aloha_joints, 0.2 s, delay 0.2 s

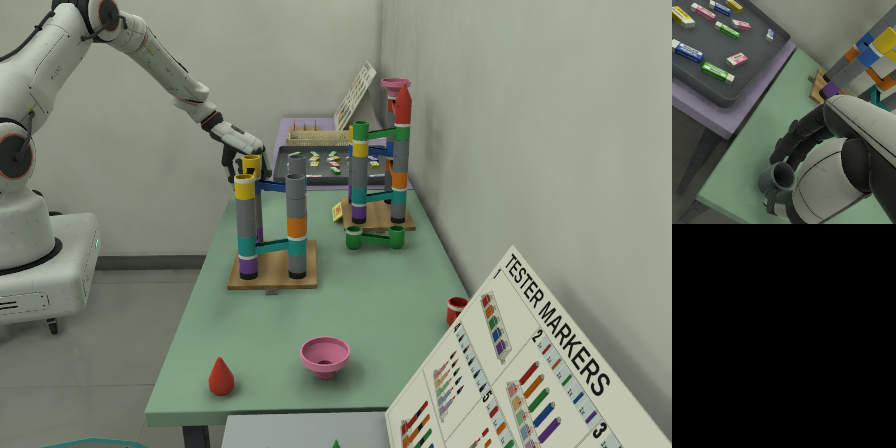R joints -58 50 76 -63 60 85, 538 543 44, 0 0 -100, 97 -24 0, 30, tips 21 38 177, 34 89 179, 9 90 178, -14 57 93, -30 55 84. Torso joints 528. Base. Camera 359 -988 556, 26 89 -38, 96 -28 0
[-1.014, 0.870, 1.332, -1.098, 1.052, 1.487, 0.22, 0.021, 0.038, 0.177, 0.034, 0.089, 0.179, 0.009, 0.090, 0.178, -0.014, 0.057, 0.093, -0.030, 0.055, 0.084, 0.528, 0.000, 0.000, 0.000]

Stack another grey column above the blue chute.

[-1.014, 0.845, 1.338, -1.092, 1.067, 1.465, 0.10, 0.022, 0.052, 0.174, 0.033, 0.081, 0.177, 0.009, 0.085, 0.176, -0.015, 0.057, 0.086, -0.029, 0.057, 0.078, 0.528, 0.000, 0.000, 0.000]
